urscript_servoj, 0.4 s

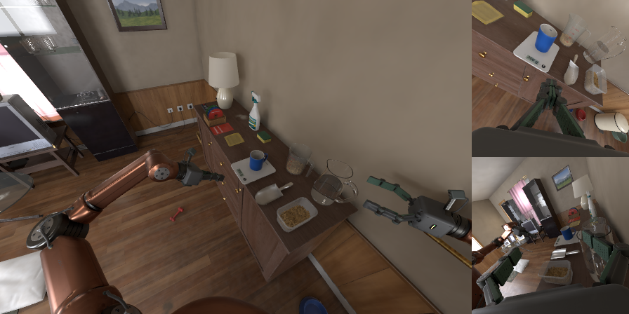R joints 34 64 16 104 130 -65 151, 644 -284 1074, 34 94 -7, 92 -35 -19, 138. L joints 37 81 -9 111 -82 56 5, 625 241 952, 55 -55 -63, -55 -81 22, 0. Torso joints 226. Camera 211 26 1526, 68 23 -70, 32 -95 0
servoj([0.5912, 1.1134, 0.2735, 1.8227, 2.2760, -1.1313, 2.6277]) # right
rq_move(0) # right
servoj([0.6492, 1.4103, -0.1622, 1.9427, -1.4292, 0.9811, 0.0850]) # left
rq_move(255) # left
set_torso([0.226])

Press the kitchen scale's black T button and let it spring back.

servoj([0.5897, 1.1135, 0.2757, 1.8237, 2.2771, -1.1314, 2.6274]) # right
servoj([1.1287, 1.1475, -0.5547, 1.7500, -1.7606, 1.3288, 0.2580]) # left
rq_move(254) # left
